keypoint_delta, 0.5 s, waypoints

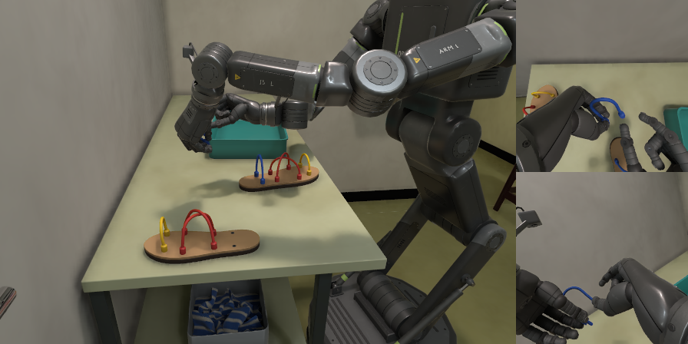R -124 247 841, -84 36 -41, -54 -47 70, 13, tips 15 27 125, 15 66 125, 7 44 65, -10 42 58, -22 41 52. L -131 281 787, 24 73 64, 81 -51 28, 3, tips 14 -37 124, 22 -54 126, 4 -55 125, -13 -48 122, -28 -50 110. Base. Camera 454, 0 42 91, 100 -1 0

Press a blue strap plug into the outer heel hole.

R529489538503502498498498504t500498500i500501500m500497506r500498506l501498506 L539498455475541456481530455t503481493i498514494m501505498r500499500l500500500 B500500500
